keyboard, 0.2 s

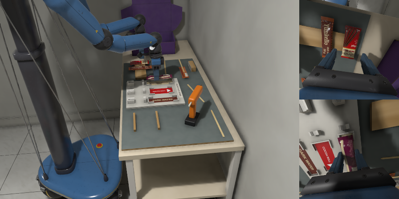R 7 705 1296, 0 100 0, -7 0 100, 37. L -83 684 1571, -1 100 0, -7 0 100, 75. Base. Camera 772, -2 55 83, 100 4 0

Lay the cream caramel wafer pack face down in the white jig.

R> f4 w1 x2 L> f8 w1
